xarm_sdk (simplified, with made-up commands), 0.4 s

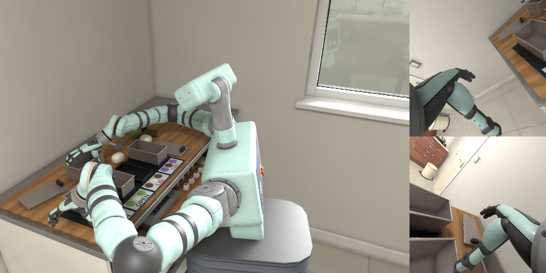R 616 -95 133, 27 20 -94, 79 51 34, 81, tips 12 -20 98, 18 98 99, 3 99 100. L 463 268 184, 0 0 -100, -100 1 0, 81, tips 13 20 98, 17 -98 99, 3 -99 100. Base. Camera 2 943 849, 12 -87 -47, -99 -13 -1
right.set_servo_cartesian([615.6, -95.4, 133.3, 160.2, -1.2, 123.2])
right.set_gripper_position(850)
right.move_thumb(12.5, -20.1, 98.3)
right.move_index(17.6, 98.1, 98.8)
right.move_middle(3.1, 99.2, 100.0)
left.set_servo_cartesian([463.5, 267.9, 183.6, -179.9, 0.0, -90.3])
left.set_gripper_position(850)
left.move_thumb(13.0, 19.6, 98.2)
left.move_index(17.3, -98.1, 98.8)
left.move_middle(3.0, -99.5, 99.5)
base.move(0.0, 0.0, 0.0)

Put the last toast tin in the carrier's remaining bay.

right.set_servo_cartesian([641.7, -144.7, 133.6, 160.1, -0.5, 105.8])
right.move_thumb(12.6, -19.9, 98.4)
right.move_index(17.7, 98.8, 98.4)
right.move_middle(3.2, 99.3, 99.9)
left.set_servo_cartesian([463.6, 267.9, 183.6, -179.9, 0.0, -90.3])
left.move_thumb(12.9, 20.5, 97.9)
left.move_index(17.4, -98.3, 98.2)
left.move_middle(3.0, -99.4, 99.6)
